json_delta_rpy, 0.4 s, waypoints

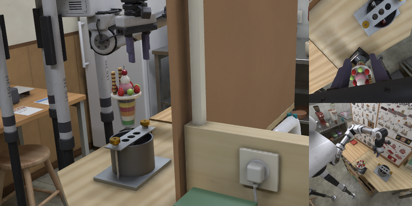R 517 -313 301, 1 1 -100, -53 -85 -1, 39. Base. Camera 1065 -1463 551, -39 87 -29, 92 39 -6

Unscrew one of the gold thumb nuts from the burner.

{"arm": {"position": {"x": 24.2, "y": -46.4, "z": -73.2}, "rotation": {"roll": 0.3, "pitch": 0.3, "yaw": -28.8}}, "base": {"forward": -0.1, "left": -0.1, "turn_left": 0.0}}
